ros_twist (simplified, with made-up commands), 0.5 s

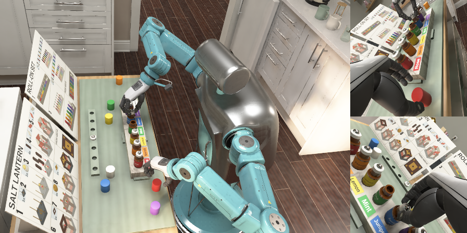R 487 -57 115, 7 3 -100, 94 35 7, 16, tips 15 30 124, 21 60 125, 4 62 126. L 432 250 73, 4 -6 -100, -64 77 -7, 50, tips 16 -14 124, 22 -79 125, 4 -79 126. Base. Camera 641 880 996, -25 -69 -68, -97 22 13

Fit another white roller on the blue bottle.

right_twist: {linear: {x: 0.001, y: 0.000, z: -0.015}, angular: {x: 0.00, y: 0.00, z: 0.00}}
right_gripper: {position: 0.000}
right_thumb: {thumb_x: 0.002, thumb_y: 0.014, thumb_z: -0.006}
right_index: {index_x: -0.001, index_y: -0.008, index_z: -0.003}
right_middle: {middle_x: 0.001, middle_y: -0.003, middle_z: -0.002}
left_twist: {linear: {x: 0.000, y: 0.000, z: 0.000}, angular: {x: 0.00, y: 0.00, z: 0.00}}
left_gripper: {position: 0.050}
left_thumb: {thumb_x: 0.000, thumb_y: 0.000, thumb_z: 0.000}
left_index: {index_x: 0.000, index_y: 0.000, index_z: 0.000}
left_middle: {middle_x: 0.000, middle_y: 0.000, middle_z: 0.000}
cmd_vel: {linear: {x: 0.000, y: 0.000}, angular: {z: 0.000}}
